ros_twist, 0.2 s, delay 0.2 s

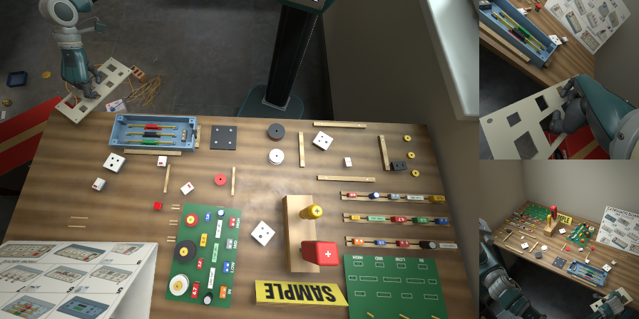R 536 -514 43, 0 -1 -100, 93 37 0, 19, tips 16 23 107, 17 69 108, 7 45 63, -10 43 56, -22 42 51. Base. Camera 776 104 667, -30 -12 -95, -39 92 1

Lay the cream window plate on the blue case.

twist: {linear: {x: 0.089, y: 0.243, z: 0.036}, angular: {x: 0.01, y: 0.01, z: -0.89}}
gripper: {position: 0.004}
thumb: {thumb_x: 0.000, thumb_y: 0.000, thumb_z: 0.000}
index: {index_x: 0.000, index_y: 0.000, index_z: 0.000}
middle: {middle_x: 0.000, middle_y: 0.000, middle_z: 0.000}
ring: {ring_x: 0.000, ring_y: 0.000, ring_z: 0.000}
little: {little_x: 0.000, little_y: 0.000, little_z: 0.000}
cmd_vel: {linear: {x: 0.000, y: 0.000}, angular: {z: 0.00}}
